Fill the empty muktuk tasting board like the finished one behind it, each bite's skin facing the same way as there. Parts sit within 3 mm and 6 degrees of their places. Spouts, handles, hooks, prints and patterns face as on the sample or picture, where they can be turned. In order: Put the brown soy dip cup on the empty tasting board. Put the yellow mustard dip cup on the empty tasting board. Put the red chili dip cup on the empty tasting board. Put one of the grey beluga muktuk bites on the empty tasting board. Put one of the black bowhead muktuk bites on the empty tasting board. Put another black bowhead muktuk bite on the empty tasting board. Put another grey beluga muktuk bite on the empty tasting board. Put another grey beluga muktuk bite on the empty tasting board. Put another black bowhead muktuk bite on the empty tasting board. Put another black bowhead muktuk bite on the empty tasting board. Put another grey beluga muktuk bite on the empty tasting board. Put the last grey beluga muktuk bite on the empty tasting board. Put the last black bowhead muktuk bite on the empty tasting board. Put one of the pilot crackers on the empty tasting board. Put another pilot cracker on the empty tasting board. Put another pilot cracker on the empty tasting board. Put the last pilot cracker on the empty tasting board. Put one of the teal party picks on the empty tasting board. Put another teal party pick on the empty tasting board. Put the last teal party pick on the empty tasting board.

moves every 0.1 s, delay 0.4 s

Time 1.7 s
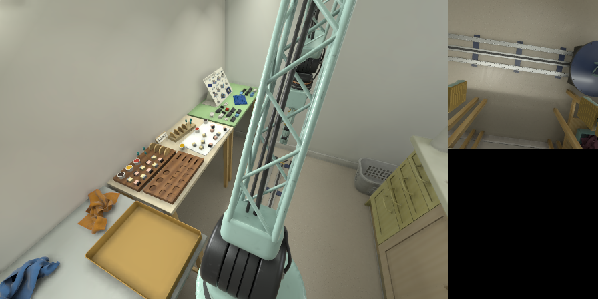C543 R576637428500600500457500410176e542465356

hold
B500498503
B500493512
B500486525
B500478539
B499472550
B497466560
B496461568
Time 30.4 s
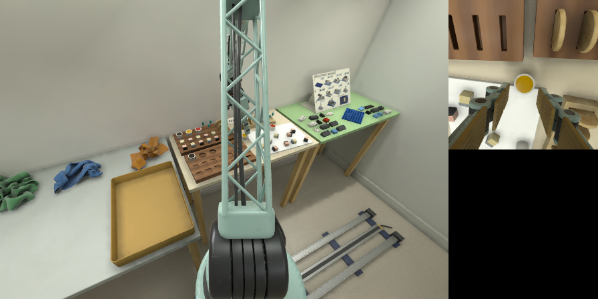C543 R532665477530595509469501595050e507491397

R500504500501503500500
R500509500501504501500
R500515500501504501500
R501517500501504501500
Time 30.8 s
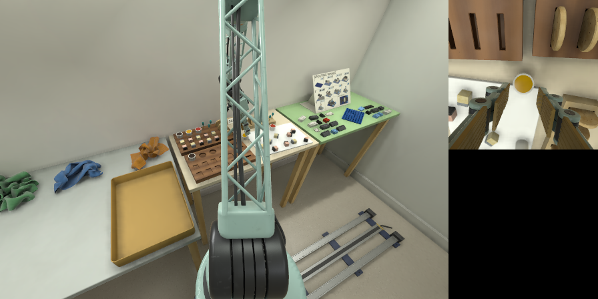C543 R532666477531595510469500595050e506491398

R500516500
R500514500
R500510500
R500505500
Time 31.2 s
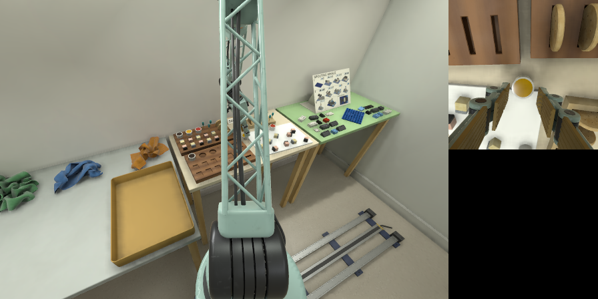C543 R532670477530595510474499596050e506493399

R500501500
hold
hold
R500500500500500500487
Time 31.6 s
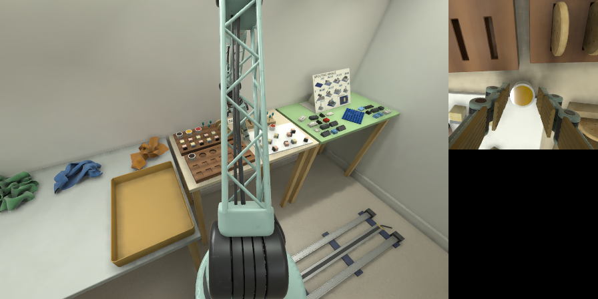C543 R532675477530595509475498597050e507497403

hold
hold
hold
hold
hold
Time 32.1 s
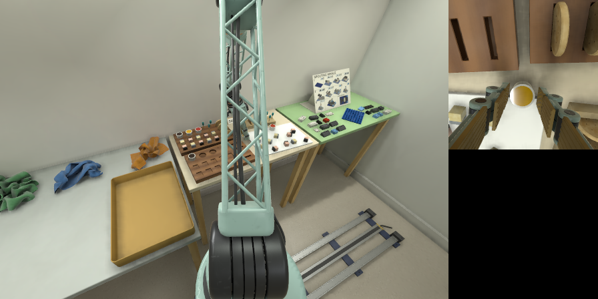C543 R532675477530595510475498597047e507497403

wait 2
R500495500
R499489500
R496477497500499500500
R490470493500498501500
R478470485499495503500
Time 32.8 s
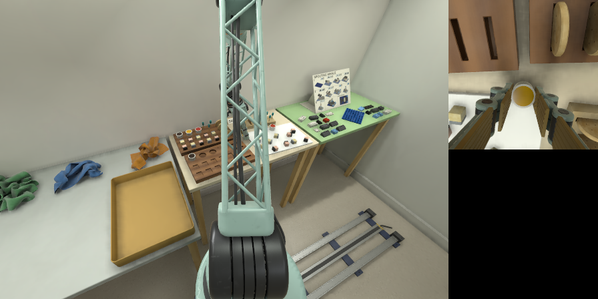C543 R532675477530595509475498597037e507497402

R466478477498492505500
R455489469497490506500
R449496463496489507500
R445500462495488508500
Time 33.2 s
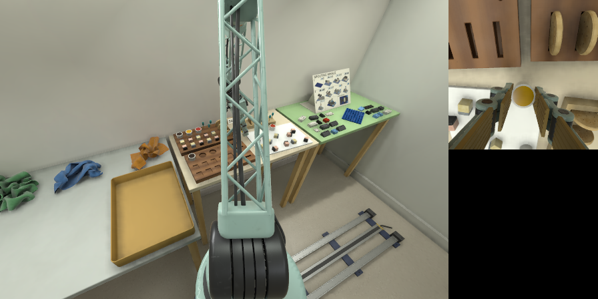C543 R528664474528595511471498596037e505489395

R445501461494487508500
R445502461494487508500
R445502461493488508500
R445501461493488508500
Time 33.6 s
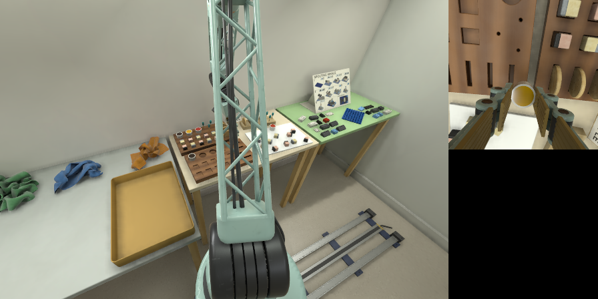C543 R511661463520597511459498591037e500482388

R446502462493488508500
R453505466493489507500
R463508473494491506500
R476512483495495505500
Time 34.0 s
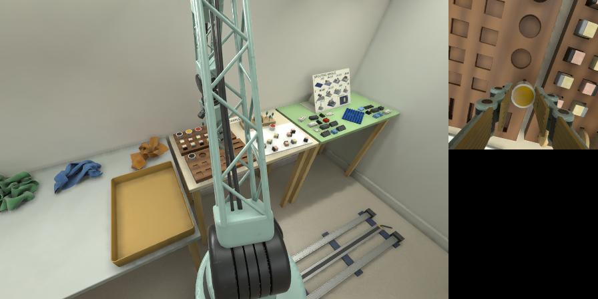C543 R485661446509599507442499581037e488476379

R487512491
R495509497498499503500
hold
hold
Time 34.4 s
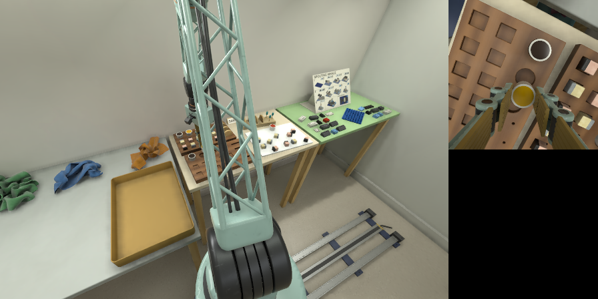C543 R469664435503600502432500573037e481476378

hold
R500504500
R500507500
R500510500
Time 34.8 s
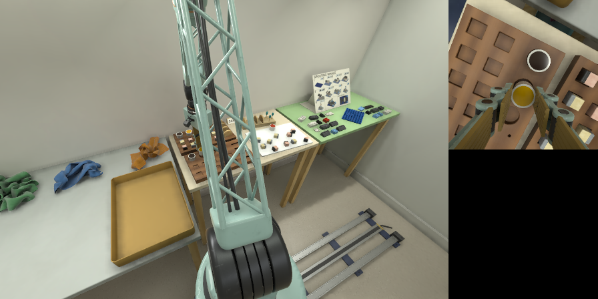C543 R468666434500600501431500573037e481477379

R500510500
R500509500
R500508500
R500505500
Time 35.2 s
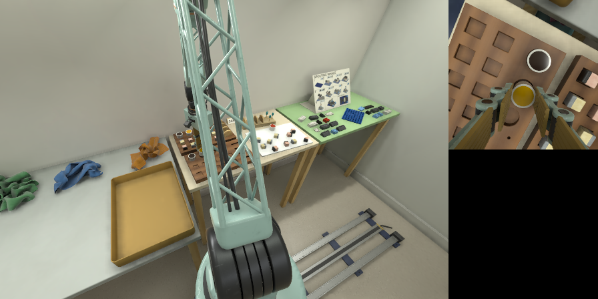C543 R468669434500600500431500573037e481479381

R500503500500500500509
hold
R500501500
hold
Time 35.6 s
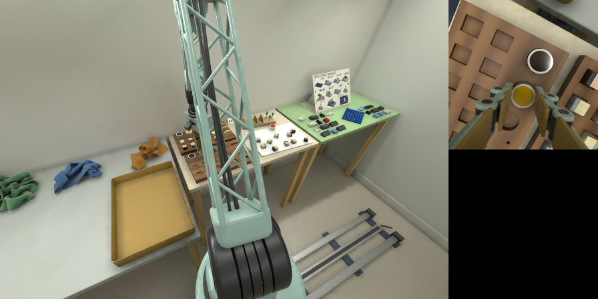C543 R468672434500600500431500573038e481481384

hold
hold
R500495500
R500489500
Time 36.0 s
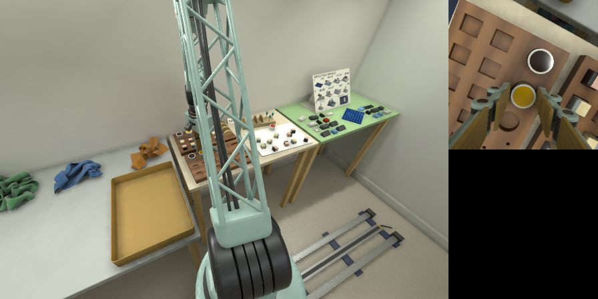C543 R468672434500600500431500573047e480481384

R501477501
R505470503500500500504
R515472509500499500500
R527481516
R541492526499498500500
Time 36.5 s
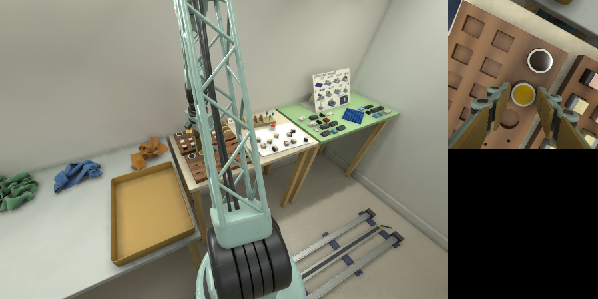C543 R468668434500600501431500573047e481478380

R552497531499497500500
R558501536500496499500
R559500535501497499500
R559500535501497499500
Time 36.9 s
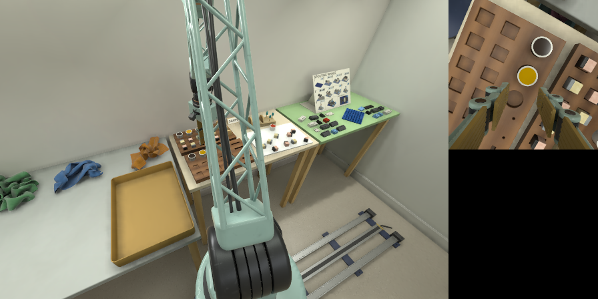C543 R478659440500600500430499572051e489474378

R560501536501497498500
R560501536501497498500
R559500535501497498500
R560500536501496498500
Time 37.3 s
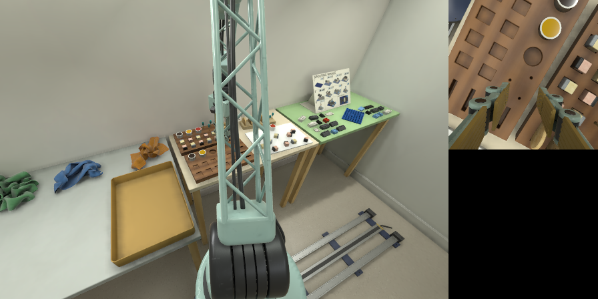C543 R499659452499600500427499569051e501478383

R559500536501496498500
R559501536502497498500
R559501536502497498500
R560501536502497498500
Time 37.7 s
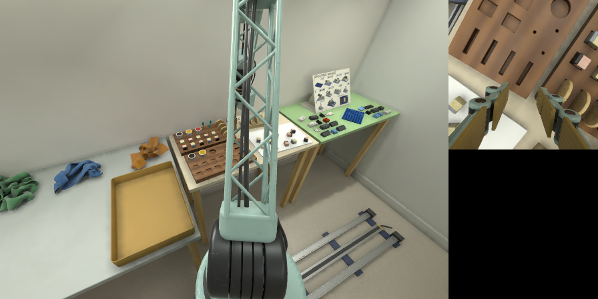C543 R527659468498600499423500564051e519486391

R560501536501497498500
R559501536502497498500
R558501536502497498500
R551507530502497498500
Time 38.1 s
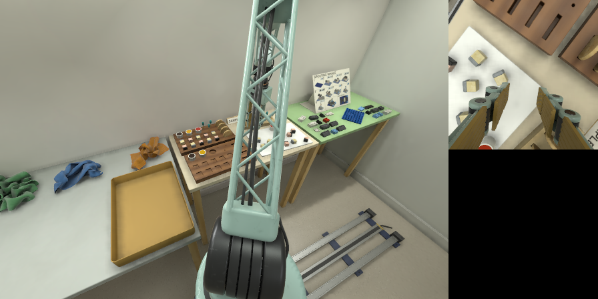C543 R548659480498600499421499561051e530492396

R541513525
R526516516502498498500
R514514510
R504509504
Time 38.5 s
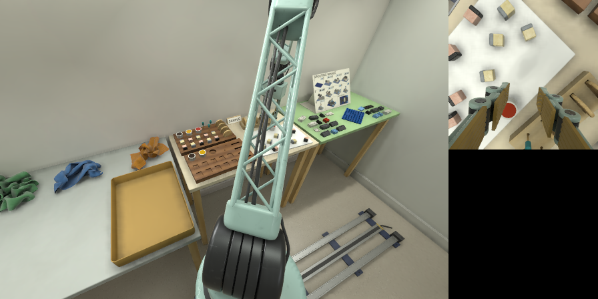C543 R574659495498600499418499557051e546507404

hold
hold
hold
R500504500
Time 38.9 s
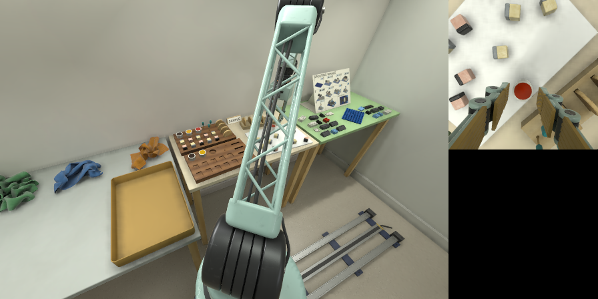C543 R582665500499600499417500556051e551514408

R500508500
R500514500
R500517500
R500516500
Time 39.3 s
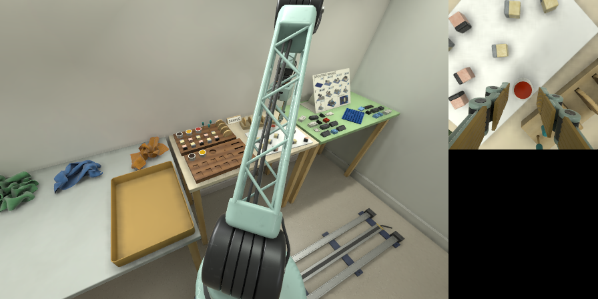C543 R582665500500600500417500556051e550513408

R500514500
R500508500
R500504500
R500501500
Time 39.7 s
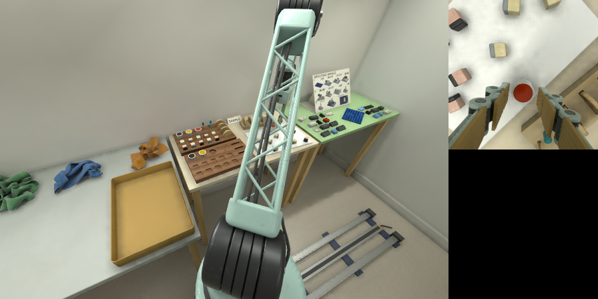C543 R582670500500600500417500556051e551516409

R500500500500499500487
hold
hold
hold
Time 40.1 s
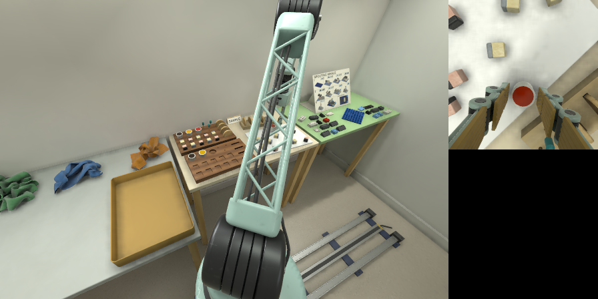C543 R582674500500600500417500556051e551518411

hold
hold
R500496500
R499490499
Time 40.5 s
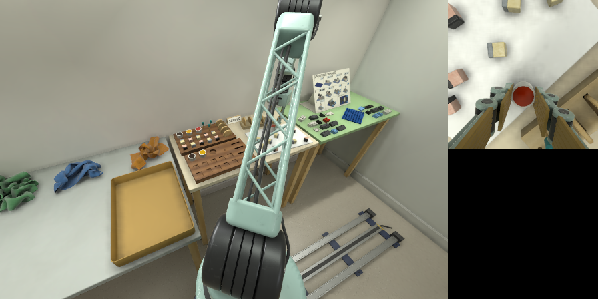C543 R582674500500600500416500555038e551518411

R494478496
R486471492
R474472484
R462481477
R452490471
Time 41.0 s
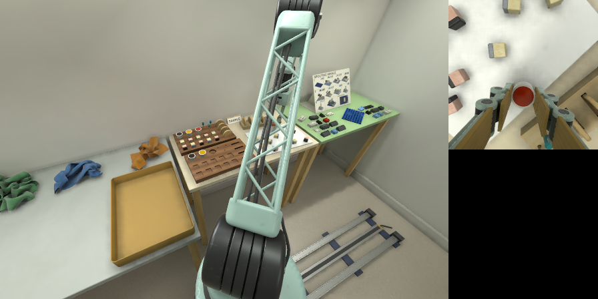C543 R581670499500600500416500555038e550515409

R447496468
R445500466
R444500465
R445500465
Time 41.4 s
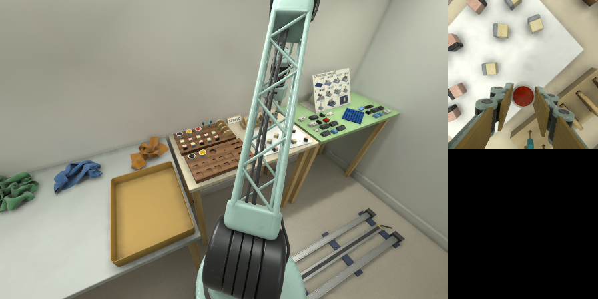C543 R570661493500600501417500555038e544505404

R445500466498501501500
R445501466
R444501466
R445500466
